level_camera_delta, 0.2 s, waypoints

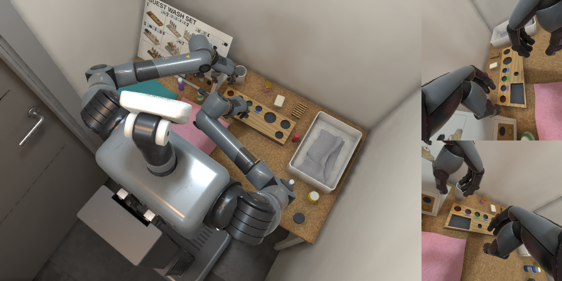R 84 1227 586, -6 100 -4, 83 8 56, 29, tips 17 24 123, 26 70 125, 6 70 125, -15 70 121. L 50 1230 734, -8 100 -1, -100 -8 -3, 37, tips 17 -20 124, 26 -73 125, 6 -74 125, -15 -74 120. Base. Camera 1408, 0 93 36, 100 0 0

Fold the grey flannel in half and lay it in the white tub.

R491508496501495499522t500487500i501513500m500513500r499512500 L480508491500491499517t500509500i501491500m500491500r499491500 B500500500
